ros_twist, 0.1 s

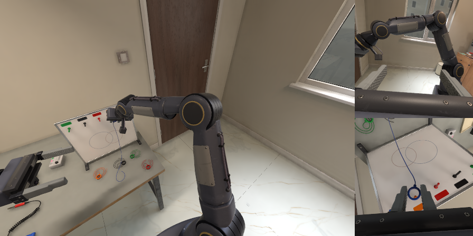R 670 -50 1068, 66 30 -69, 1 91 41, 26. L 391 113 1172, -10 -99 -7, -99 10 9, 110. Base. Camera 46 -45 1503, 66 -42 -62, -53 -85 0

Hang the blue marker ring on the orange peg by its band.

right_twist: {linear: {x: 0.009, y: -0.005, z: 0.004}, angular: {x: 0.00, y: 0.00, z: 0.00}}
right_gripper: {position: 0.016}
left_twist: {linear: {x: 0.000, y: 0.000, z: 0.000}, angular: {x: 0.00, y: 0.00, z: 0.00}}
left_gripper: {position: 0.110}
cmd_vel: {linear: {x: 0.000, y: 0.000}, angular: {z: 0.00}}
